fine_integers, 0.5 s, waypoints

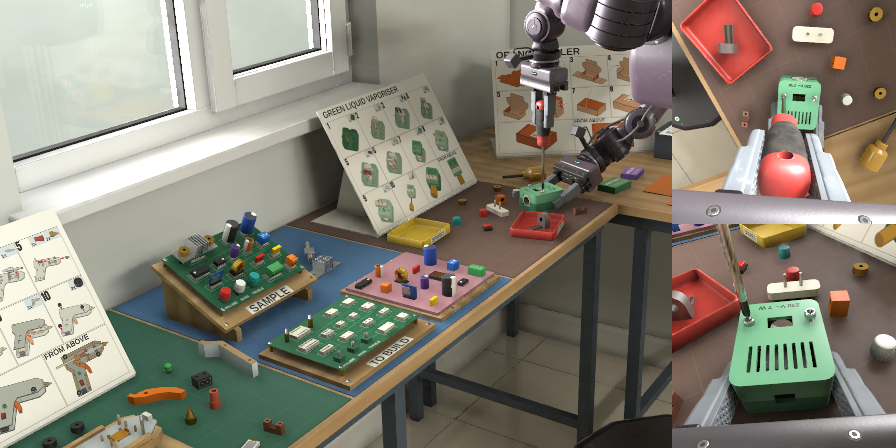R 455 -69 758, 20 87 -45, 97 -23 0, 66. L 440 -31 952, 0 0 -100, 97 -26 0, 31. Base. Camera -827 1508 1478, 75 -56 -36, -62 -78 -6
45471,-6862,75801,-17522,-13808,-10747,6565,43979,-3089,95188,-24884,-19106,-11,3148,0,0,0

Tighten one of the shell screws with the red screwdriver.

45477,-6838,75739,-17536,-13798,-10726,5568,43787,-3181,95257,-15589,-27233,-64,2187,-10,6,0
